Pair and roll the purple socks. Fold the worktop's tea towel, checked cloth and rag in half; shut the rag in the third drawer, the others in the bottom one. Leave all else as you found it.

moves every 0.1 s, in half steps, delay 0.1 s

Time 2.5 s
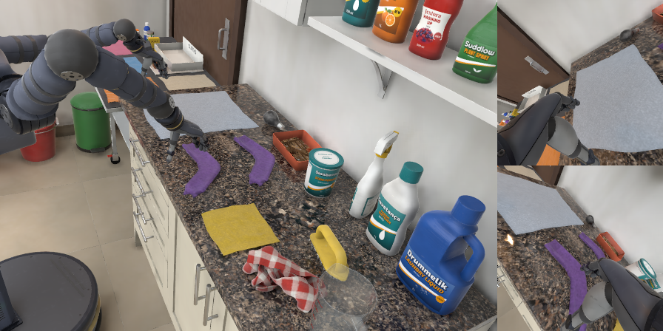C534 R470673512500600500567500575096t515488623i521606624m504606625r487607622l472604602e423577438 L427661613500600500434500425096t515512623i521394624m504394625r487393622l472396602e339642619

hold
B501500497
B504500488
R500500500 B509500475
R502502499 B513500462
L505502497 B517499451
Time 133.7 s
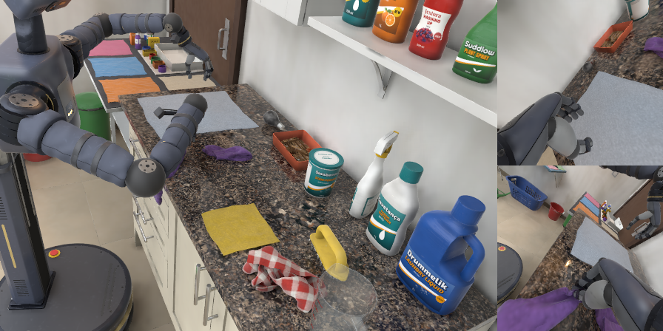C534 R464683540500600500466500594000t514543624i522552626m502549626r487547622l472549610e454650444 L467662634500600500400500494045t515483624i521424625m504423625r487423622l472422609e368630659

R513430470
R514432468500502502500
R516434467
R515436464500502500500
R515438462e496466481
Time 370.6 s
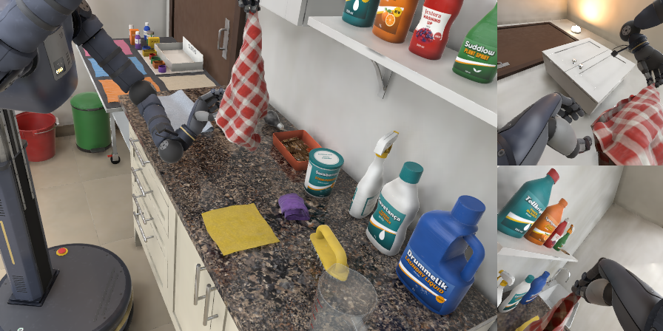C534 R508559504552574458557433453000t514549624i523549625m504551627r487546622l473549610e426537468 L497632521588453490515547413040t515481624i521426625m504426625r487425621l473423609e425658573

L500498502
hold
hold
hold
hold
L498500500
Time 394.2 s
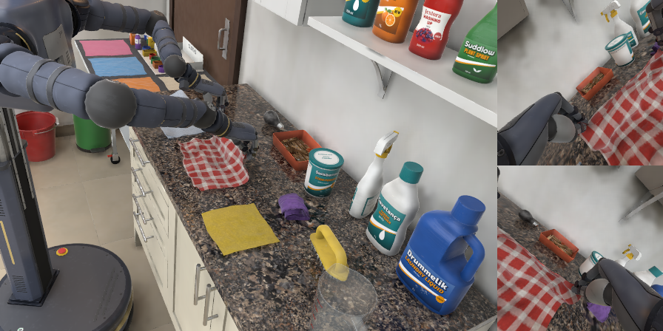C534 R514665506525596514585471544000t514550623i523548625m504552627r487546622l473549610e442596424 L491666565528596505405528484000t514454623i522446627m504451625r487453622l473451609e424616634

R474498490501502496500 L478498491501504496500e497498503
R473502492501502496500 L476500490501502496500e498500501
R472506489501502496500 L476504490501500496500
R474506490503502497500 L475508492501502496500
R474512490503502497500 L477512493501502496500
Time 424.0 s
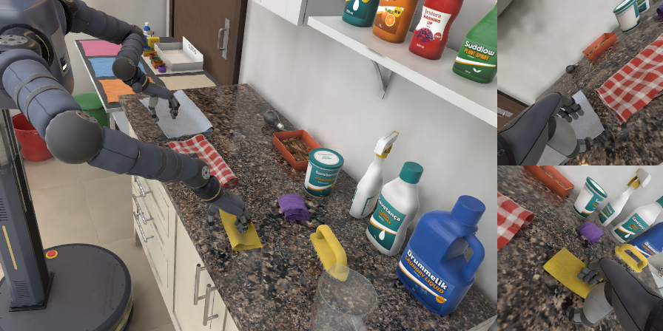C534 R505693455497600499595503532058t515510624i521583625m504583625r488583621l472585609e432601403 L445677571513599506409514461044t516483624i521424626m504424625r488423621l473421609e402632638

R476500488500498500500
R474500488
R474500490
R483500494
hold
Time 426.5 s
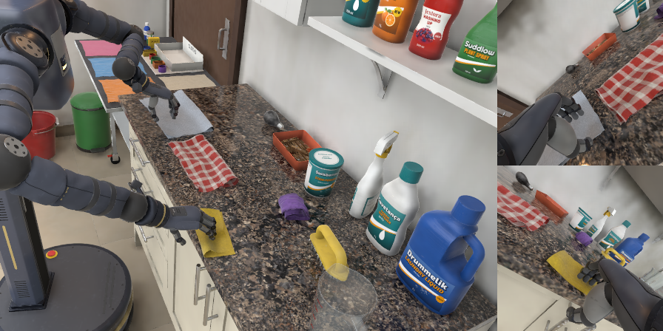C534 R486697446533594513586465536058t515510624i521583625m504583625r488583621l472585609e406608389 L445677571513599506409514461044t516483624i521424626m504424625r488423621l473421609e402632638

R483510492510496476500e486518499
R481512492512498476500
R481508493512500476500
R479510493511500478500
R484506496508500483500
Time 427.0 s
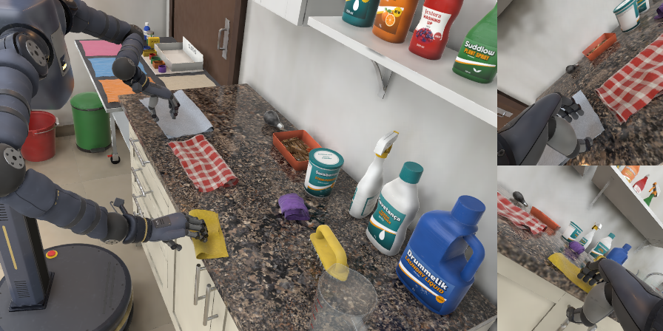C534 R482698444552582523576443532058t515510624i521583625m504583625r488583621l472585609e403612389 L445677571513599506409514461044t516483624i521424626m504424625r488423621l473421609e402632638

hold
hold
hold
hold
R500500500500500498500t500502500i500498500m500498500r500498500l500499500
R500500500501500494500t500506500i500495500m500495500r500495500l500496500
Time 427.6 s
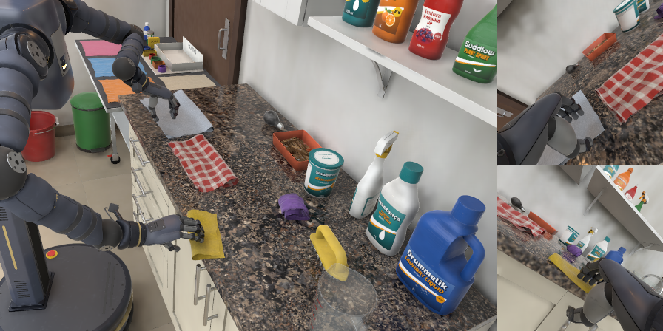C534 R481699444557578525572438531057t515511624i521583625m504583625r488583622l472585609e403614389 L445677571513599506409514461044t516483624i521424626m504424625r488423621l473421609e402632638

R500500500504500493500i500495500
R502500500504500493500t500505500i500495500m500495500r500495500l500496500
R501500502504500493500t500504500i500495500m500495500r500495500l500496500
R501498502502500492500t500504500i500495500m500495500r500495500l500496500
R502498500502500492500i500495500m500495500r500495500l500496500
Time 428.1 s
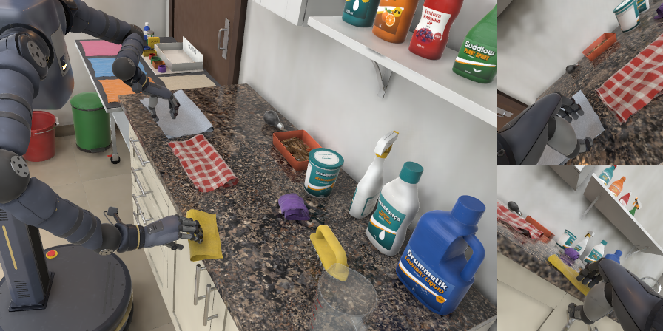C534 R481699445562574527568433529044t515517624i521576625m504576625r488576622l472579610e404616390 L445677571513599506409514461044t516483624i521424626m504424625r488423621l473421609e402632638

R504498501504500493500t500503500i500495500m500495500r500495500l500496500
R504498501504500493500t500503500i500496500m500495500r500495500l500496500
R502498500504500493500t500504500i500495500m500495500r500495500l500496500
R502496500504500493500t500504500i500495500m500495500r500495500l500496500
R502498500504500493500t500504500i500495500m500495500r500495500l500495500
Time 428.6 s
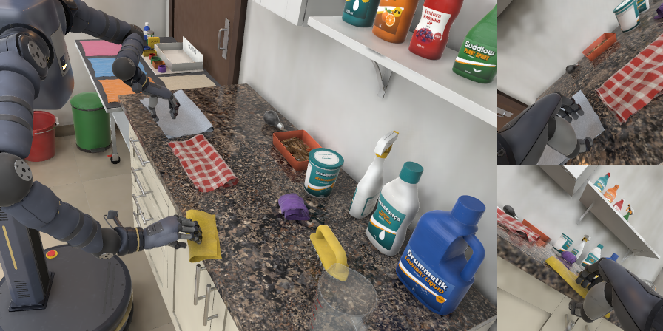C534 R482698445567568529563427527030t515523624i521568625m504568625r488568622l472572610e404618391 L445677571513599506409514461044t516483624i521424626m504424625r488423621l473421609e402632638

R502498500502500492500t500504500i500495500m500495500r500495500l500495500
R500498500501500494500t500504500i500495500m500495500r500495500l500494500
R502496500503500497500t500504500i500495500m500495500r500495500l500494500
R501496502t500504500i500495500m500495500r500495500l501494500
R503494503t500504500i500495500m500495500r500495500l501494500
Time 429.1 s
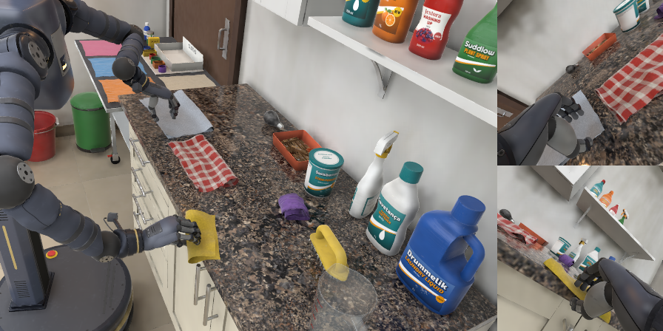C534 R483697445570564531559423525019t515528624i521561625m504561626r488561622l472565610e405620391 L445677571513599506409514461044t516483624i521424626m504424625r488423621l473421609e402632638

R504494501t500504500i500495500m500494500r500495500l500494500
R504494501t500504500i500494500m500494500r500495500l500494500
R502494500t500505500i500494500m500494500r500495500l500494500
R502494500t500505500i500494500m500494500r500495500l500494500
R502494500t499505500i500494499m500494499r500494500l500494500
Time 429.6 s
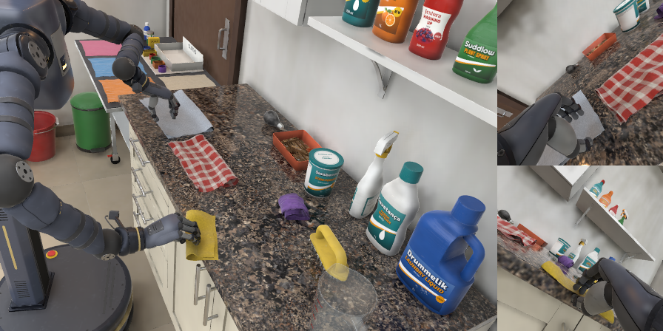C534 R484695445570564531559423525005t516534625i521553626m504553626r488553622l472555610e405619391 L445677571513599506409514461044t516483624i521424626m504424625r488423621l473421609e402632638

R502494500t499506500i500493498m500493499r500494500l500494499
R500494500t499507499
R500492500t500505499i500497499m500497499
R500492500t501518494i499490496m501494496
Rt503531487i498484493m501490494
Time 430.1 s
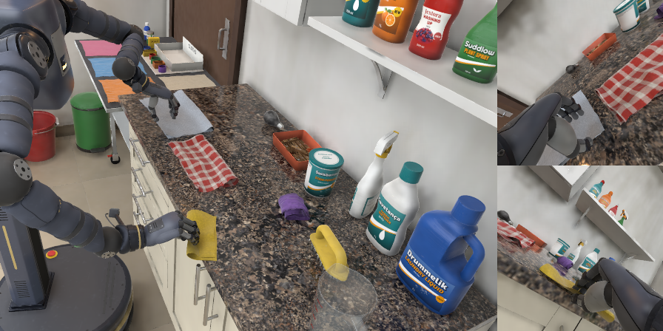C534 R484693445570564531559424525001t515535625i521551626m504551627r488548622l472549609e404618391 L445677571513599506409514461044t516483624i521424626m504424625r488423621l473421609e402632638

R500498500t505538481i497479490m501487493
hold
hold
Rm496488493
R500496502
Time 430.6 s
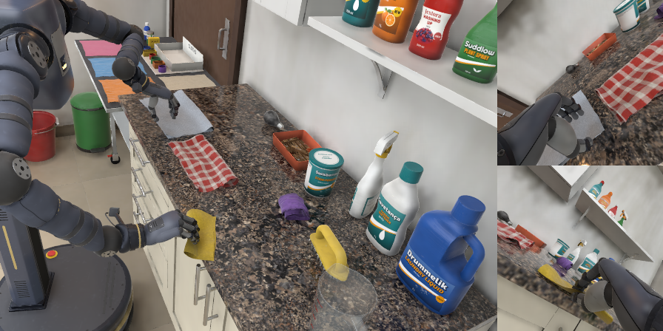C534 R484693445570564531559423525000t517536625i522551626m509550627r487548622l472549609e404617390 L445677571513599506409514461044t516483624i521424626m504424625r488423621l473421609e402632638

R501484502498502501500
R503472503
R505468505499502504500
R503468505499504504500
R501470504499504504500
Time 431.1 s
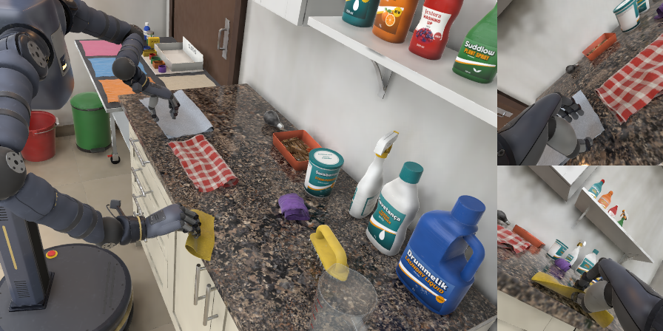C534 R485687446569566528562425525000t517537625i522551626m509550626r487548622l472549609e403612389 L445677571513599506409514461044t516483624i521424626m504424625r488423621l473421609e402632638

R501470504499504504500
R501470506499504504500
R498470510498504501500
R495470511497504503500
R495472513499504504500
